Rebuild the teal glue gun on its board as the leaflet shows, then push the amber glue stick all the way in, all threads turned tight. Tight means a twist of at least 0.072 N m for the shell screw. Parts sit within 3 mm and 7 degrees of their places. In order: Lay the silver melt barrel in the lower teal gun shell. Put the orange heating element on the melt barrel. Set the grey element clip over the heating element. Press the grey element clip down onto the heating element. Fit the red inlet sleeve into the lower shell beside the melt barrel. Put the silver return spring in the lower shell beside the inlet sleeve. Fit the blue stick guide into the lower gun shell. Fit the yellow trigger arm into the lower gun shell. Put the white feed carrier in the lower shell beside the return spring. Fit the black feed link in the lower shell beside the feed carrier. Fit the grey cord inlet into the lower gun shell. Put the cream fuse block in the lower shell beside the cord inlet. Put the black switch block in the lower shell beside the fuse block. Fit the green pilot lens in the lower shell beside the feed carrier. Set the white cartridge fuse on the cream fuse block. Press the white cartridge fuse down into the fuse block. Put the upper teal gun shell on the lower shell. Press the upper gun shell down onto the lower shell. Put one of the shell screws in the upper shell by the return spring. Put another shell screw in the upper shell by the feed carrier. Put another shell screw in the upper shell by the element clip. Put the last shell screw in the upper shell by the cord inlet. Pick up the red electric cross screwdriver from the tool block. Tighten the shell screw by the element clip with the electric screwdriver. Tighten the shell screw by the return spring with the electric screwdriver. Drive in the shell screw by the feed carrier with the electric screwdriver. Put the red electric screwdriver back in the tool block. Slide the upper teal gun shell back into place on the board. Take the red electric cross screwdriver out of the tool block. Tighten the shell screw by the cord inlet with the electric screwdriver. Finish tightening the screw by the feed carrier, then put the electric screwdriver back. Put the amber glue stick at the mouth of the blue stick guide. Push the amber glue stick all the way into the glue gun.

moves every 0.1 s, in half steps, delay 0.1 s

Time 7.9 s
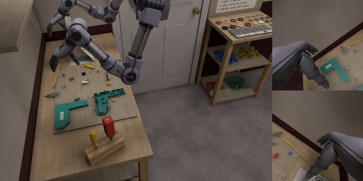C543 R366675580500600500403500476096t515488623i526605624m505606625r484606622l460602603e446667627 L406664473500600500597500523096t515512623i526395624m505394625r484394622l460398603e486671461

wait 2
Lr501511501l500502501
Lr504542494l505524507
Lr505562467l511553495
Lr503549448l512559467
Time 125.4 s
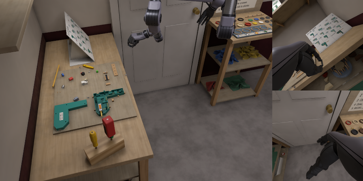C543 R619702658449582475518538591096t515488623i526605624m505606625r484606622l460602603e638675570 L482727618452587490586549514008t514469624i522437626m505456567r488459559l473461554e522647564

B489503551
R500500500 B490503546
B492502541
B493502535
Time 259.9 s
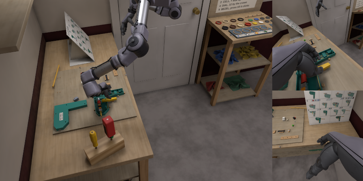C543 R481702631526582449409538516096t515488623i526605624m505606625r484606622l460602603e569675652 L452731486534593514521507402024t515473624i522434625m505434625r489460566l473462560e498642477

Lt500529501i503470501m500521470
Lt500533498i503470498m500516460
Lt500524497i502481497m500507470
Li501492498m500500483
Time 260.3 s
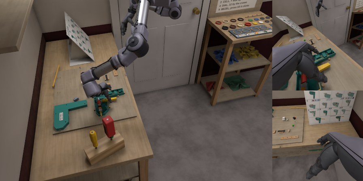C543 R481702631526582449409538516096t515488623i526605624m505606625r484606622l460602603e569675652 L452731486534593514521507402062t515505625i525400626m505456587r489460566l473462560e498642477

Lm500500492
hold
L497498503500496500500t500494501i500502500
L480486517496480502500t500490501i499505501
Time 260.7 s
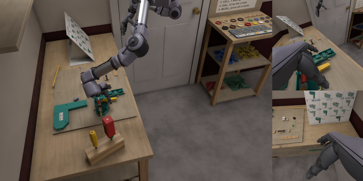C543 R481702631526582449409538516096t515488623i526605624m505606625r484606622l460602603e569675652 L452731486534593514521507403071t515512623i526396625m505457575r489460566l473462560e498642477

L463476534490464505500t500488501i499507501
L451478548488452505500t500489500i499509500
L445486555488444505500t500490500i499510500
L445492555488444505500t500490500i499510500
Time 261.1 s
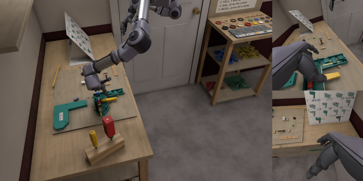C543 R481702630526582449409538516096t515488623i526605624m505606625r484606622l460602603e569675652 L443728494528595516548500412051t515497624i525406626m505457575r489460566l473462560e500632472

L451496548489448507500t500493500i499510500
L458498543489456507500t500494500i499510500
L463498537492462506500t500494500i500503500m500500499r500500499l500500499
L467500532493468505500t500501500r500501500l500501500
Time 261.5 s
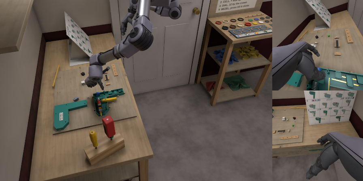C543 R481702631526582449409538516096t515488623i526605624m505606625r484606622l460602603e569675652 L433727504519597516575496434035t515488624i524419626m505457575r489460566l473462560e502627470

L470500529493470505500i500501500
L470500532493470505500t500495500i499509499m500500499r500500499l500500499
L467500532492470506500t500499500i500501500m500500501r500499500l500499500
L464502535492466506500t500496500i500503500m500500501
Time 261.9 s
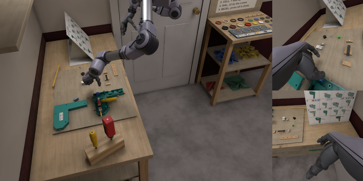C543 R481702630526582449409538516096t515488623i526605624m505606625r484606622l460602603e569675652 L426727510513598514588495453031t515486624i523423625m505457573r489460565l473463559e509636473

L463504537490462505500t500502500i500497500r500500501l500500501
L458506543488456505500
L453508546488454505500
L447512550488448505500
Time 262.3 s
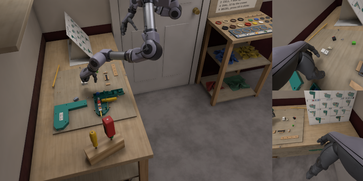C543 R481702630526582449409538516096t515488623i526605624m505606625r484606622l460602603e569675652 L418728518506599510598496481033t515487624i523421625m505457574r489460566l473462560e515656488

L447516550486448507500
L451522551488452505500
L458528546489458504500
L475520526492476503500
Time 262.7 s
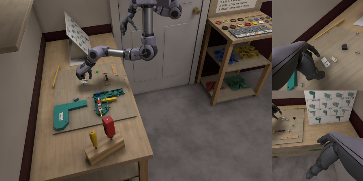C543 R481702631526582449409538516096t515488623i526605624m505606625r484606622l460602603e569675652 L406731528500600503598500518033t515487624i523420625m505457574r489460566l473462560e513676518

hold
hold
hold
L500504500500488500500
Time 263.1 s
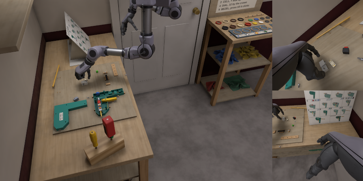C543 R481702630526582449409538516096t515488623i526605624m505606625r484606622l460602603e569675652 L404733530498600500597501525033t515487624i523420625m505457574r489460566l473462560e510680528

L500508497500478500500
L498508499501474498500
L498510499500476500500
L501524498498484499500
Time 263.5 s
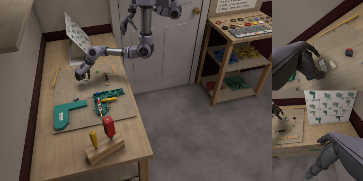C543 R481702631526582449409538516096t515488623i526605624m505606625r484606622l460602603e569675652 L404734530499600501592501540033t515487624i523420625m505457574r489460566l473462560e509681532

L503536500
L500528500
L500516500
hold
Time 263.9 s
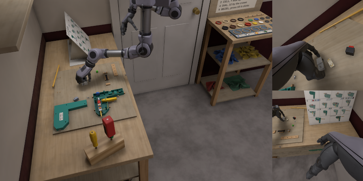C543 R481702631526582449409538516096t515488623i526605624m505606625r484606622l460602603e569675652 L404740530499600500590501544033t515487624i523420625m505457574r489460566l473462560e508681535

L500502500
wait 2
Lt500496500i500503500
Lt500495500i500505500
Lt500495500
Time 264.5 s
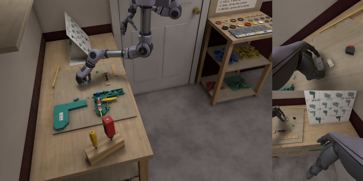C543 R481702631526582449409538516096t515488623i526605624m505606625r484606622l460602603e569675652 L404741530499600500590501544031t515485624i523422625m505457574r489460566l473462560e508681535

Lt500496500i500505500
Lt500496500i500504500
Lt500496500i500504500
Lt500496500i500504500
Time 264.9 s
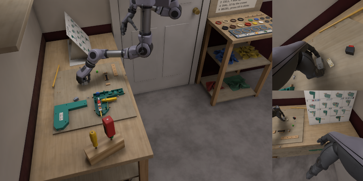C543 R481702631526582449409538516096t515488623i526605624m505606625r484606622l460602603e569675652 L404741530499600500590501544023t515480624i523428625m505457574r489460566l473462560e508681535

Ll500500499
Lt501490498i499510498m500500497r500500497l500500498
Lt502484496i499516496l500500497
Lt502484496m500500497r500500497
Lt502482496i499518495m500500497r500500497l500500498
Lt502483496m500500497r500500497l500500498
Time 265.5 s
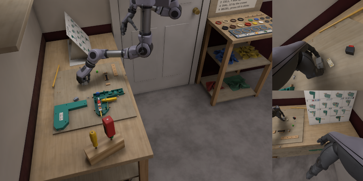C543 R481702631526582449409538516096t515488623i526605624m505606625r484606622l460602603e569675652 L404741530499600500590501544020t515478624i523429626m505457571r489460563l473462557e508681535

Lm500500497r500500497l500500498
Lm500500497r500500497l500500498
L500496500
L500488500t504483496m500500497r500499497l500499498
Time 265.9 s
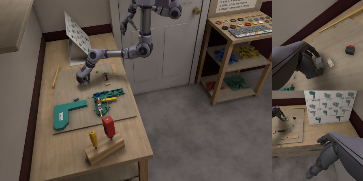C543 R481702631526582449409538516096t515488623i526605624m505606625r484606622l460602603e569675652 L404741530499600500590501544020t514478624i523429626m505456567r489460559l473462555e508681535

L500480500
L500474500
L500476500m500499498r500499499l500499498
hold
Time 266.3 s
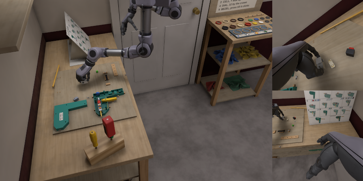C543 R481702631526582449409538516096t515488623i526605624m505606625r484606622l460602603e569675652 L404737530499600500590501544020t514478624i523429626m505456565r488459557l473461553e508681534

L500496500
hold
hold
L517484477
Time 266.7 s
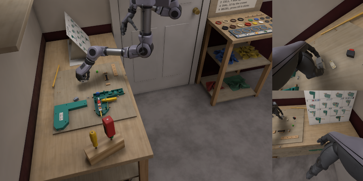C543 R481702631526582449409538516096t515488623i526605624m505606625r484606622l460602603e569675652 L404735530499600500590501544020t514478624i523429626m505455563r488458556l472461551e508681534

L536468452
L558468426502500501500
L570474412
L575484403500500503500
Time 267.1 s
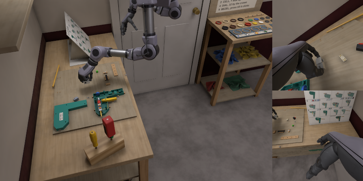C543 R481702631526582449409538516096t515488623i526605624m505606625r484606622l460602603e569675652 L414730518499600500590501544020t514478624i523429626m505455563r488458556l472461551e516677521

L576490402
L576498405
L572506409
L559518424
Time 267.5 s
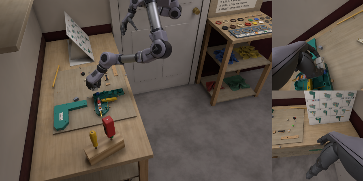C543 R481702631526582449409539516096t515488623i526605624m505606625r484606622l460602603e569675652 L430728497497600500590502544020t514478624i523429626m505455563r488458556l472461551e528657491

L541526446
L522518474
L508506491
hold
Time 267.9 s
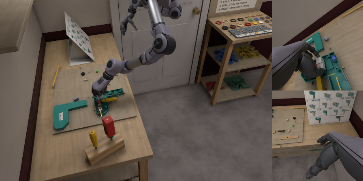C543 R481702631526582449409538516096t515488623i526605624m505606625r484606622l460602603e569675652 L438732488497600500590502544020t514478624i523429626m505455563r488458556l472461551e530644481

hold
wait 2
L501502498
L502504494500502503500
L502506491
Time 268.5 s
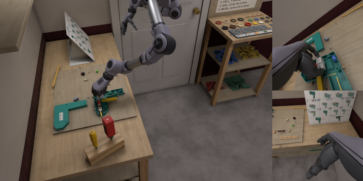C543 R481702631526582449409538516096t515488623i526605624m505606625r484606622l460602603e569675652 L438732487497600500590503543020t514478624i523429626m505455563r488458556l472461551e530644481

L503504490
L502502491
hold
L501500496
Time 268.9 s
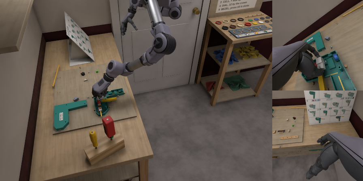C543 R481702630526582449409538516096t515488623i526605624m505606625r484606622l460602603e569675652 L438733486496600500590503543020t514478624i523429626m505455563r488458556l472461551e530642480

hold
L501500496
hold
hold
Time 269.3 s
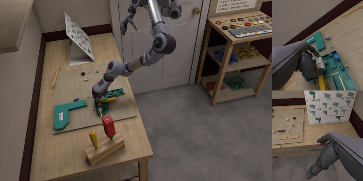C543 R481702631526582449409538516096t515488623i526605624m505606625r484606622l460602603e569675652 L438733485496600500590503543020t514478624i523429626m505455563r488458556l472461551e530642480

hold
L499500504
L495500509501500498500t504483497i498519495r500499500l500499500
L492498519
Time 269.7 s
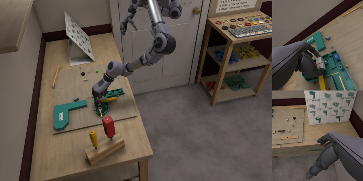C543 R481702630526582449409538516096t515488623i526605624m505606625r484606622l460602603e569675652 L438733485496600500590503543020t515478624i523429626m505455563r488458556l472461551e530642480

L488498526
L487498528
L489500525
L491502516
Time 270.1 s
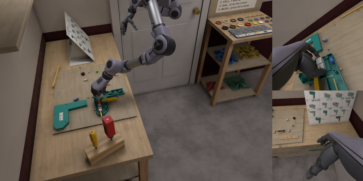C543 R481702631526582449409538516096t515488623i526605624m505606625r484606622l460602603e569675652 L436733491497600501590503543021t515479625i523430626m505455563r488457556l472460551e531647483

L498504509
L499504502
hold
L500500500
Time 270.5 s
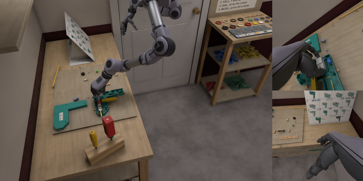C543 R481702630526582449409538516096t515488623i526605624m505606625r484606622l460602603e569675652 L435733492497600501590502543021t515479625i523430626m505455563r488457556l472460551e531650486

hold
hold
hold
L504494493
L507488485
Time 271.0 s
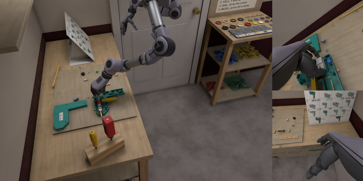C543 R481702631526582449409538516096t515488623i526605624m505606625r484606622l460602603e569675652 L435733492497600501590503543021t515479625i523430626m505455563r488457556l472460551e531650486

L512486474500502500500
L517488467
L520494464
L517500467
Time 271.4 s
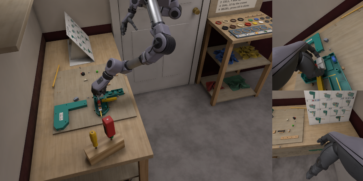C543 R481702631526582449409538516096t515488623i526605624m505606625r484606622l460602603e569675652 L438731487497600501591503542021t515479625i523430626m505455563r488457556l472460551e529641479

L510504477
L503506487
L500506497
L500506500t502481496i498517495
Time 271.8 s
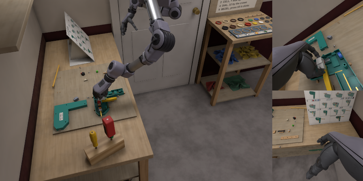C543 R481702630526582449409538516096t515488623i526605624m505606625r484606622l460602603e569675652 L440731482497600501591503542021t515479625i523430626m505455563r488457556l472460551e528635475

hold
L501502498
L501504498
hold
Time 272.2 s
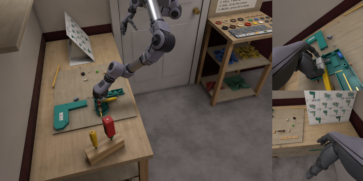C543 R481702631526582449409538516096t515488623i526605624m505606625r484606622l460602603e569675652 L440732482497600501591503542021t514479625i523430626m505455563r488457556l472460551e528636476

hold
L502504501
hold
hold
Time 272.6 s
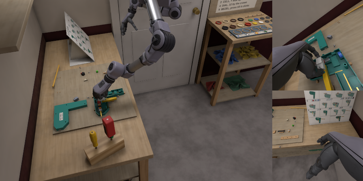C543 R481702630526582449409538516096t515488623i526605624m505606625r484606622l460602603e569675652 L440732482497600501591503542021t514479625i523430625m505455563r488457556l472460551e528636476

hold
hold
L501504498
Lt505482496
L503504497
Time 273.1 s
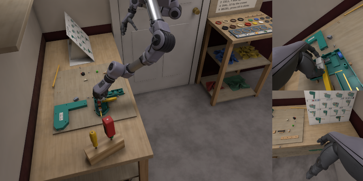C543 R481702630526582449409538516096t515488623i526605624m505606625r484606622l460602603e569675652 L440732482497600501591503542021t514479625i523430625m505455563r488457556l472460551e528636476

hold
L503504497
hold
L503504497
